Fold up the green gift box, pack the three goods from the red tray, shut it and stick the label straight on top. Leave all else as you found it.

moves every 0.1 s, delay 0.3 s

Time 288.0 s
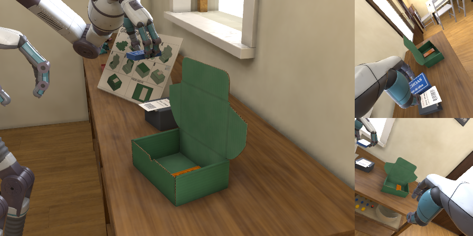C523 R418564430523597504595476520048t522524653i529592655m505592654e284576415 L468574557512599510438500578046t521475653i530409654m505409654e403583655

L490520449499503499500
L489520449499504499500
L491519450499504500500
L503517451
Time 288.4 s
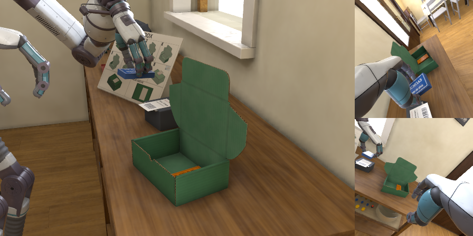C523 R418564430523597504595476520048t522524653i529592655m505592654e284576415 L463583535512599509442499581044t520475653i530409654m506412654e405589639

L516515453500502499500
L525514453
L528513454499501500500t505472493e522484471
L529512454499501500500e524481473
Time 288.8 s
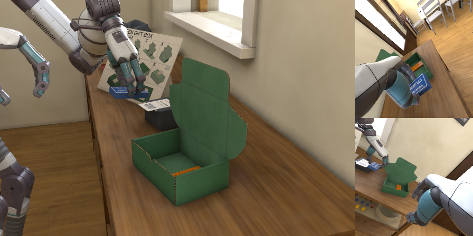C523 R418564431523597504595476520048t522524653i529592655m505592654e284576415 L461591514512599508446500584044t519474653i531409654m506411654e407592623

L531511456499501499500e518484468
L530513455499502499500
L528511458
L517507473
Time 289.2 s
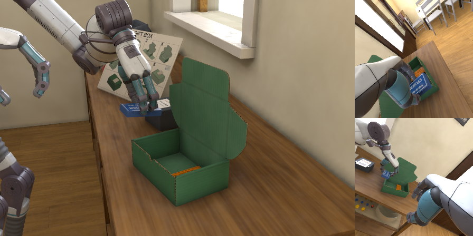C523 R418564430523597504595476520048t522524653i529592655m505592654e284575415 L472597494513599509447499585044t520474653i531409654m506412654e415586608

L507502491t504473494i498519496m500506498
hold
hold
Lt503475494
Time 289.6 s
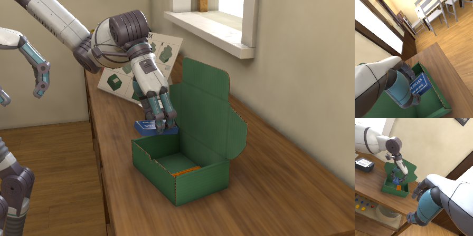C523 R418564430523597505595476519048t522524653i529592655m505592654e284576415 L483602477513599509449499586043t521474653i531409654m506412654e420582593

hold
Lt501479495i501515497m501512497
L500500499t501481496i501514497
L500500500t501483496i501513497
